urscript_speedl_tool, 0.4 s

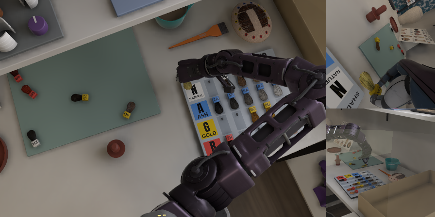R 67 1054 358, -10 94 34, -96 0 -28, 7, tips 13 26 104, 13 54 105, 6 38 53, -8 34 48, -18 34 44. Base. Camera 1130, 0 97 23, 100 0 0

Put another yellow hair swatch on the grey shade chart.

speedl(in_tool([0.143, -0.190, -0.052, 0.00, -0.01, -0.02]), a=5)
rq_move(255)
set_thumb([0.000, 0.000, 0.000])
set_index([0.000, 0.000, 0.000])
set_middle([0.000, 0.001, -0.003])
set_ring([0.000, 0.000, 0.000])
set_little([-0.001, 0.002, -0.002])
set_base([0.000, 0.000, 0.000])
